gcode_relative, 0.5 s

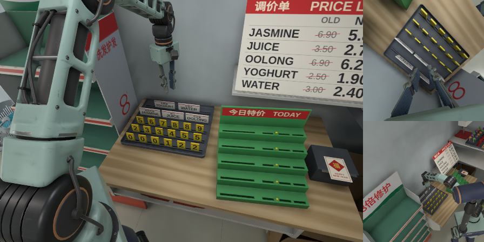R 464 411 207, 0 0 -100, -98 -20 0, 26. Base. Camera 155 -230 658, 36 64 -68, 85 -53 -5

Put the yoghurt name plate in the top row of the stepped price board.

G91 G1 X8.3 Y87.0 Z-65.9 A-0.1 B-0.3 C21.9 S26.1
